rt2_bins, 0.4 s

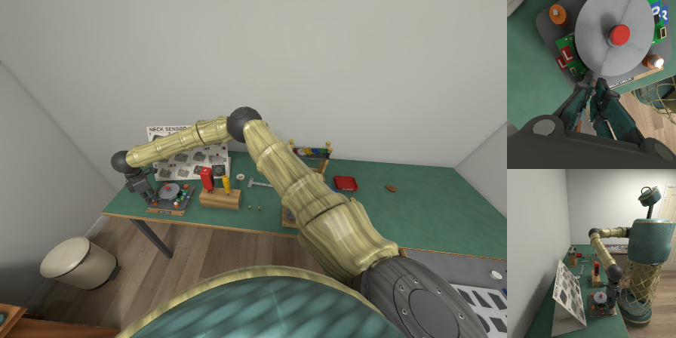R 763 207 69, 0 -1 -100, -95 -32 1, 8. Base. Head -24 44. Camera 125 -34 725, 66 -30 -69, -41 -91 0

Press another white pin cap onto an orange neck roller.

0 128 128 126 128 128 128 255 128 128 128 128 128
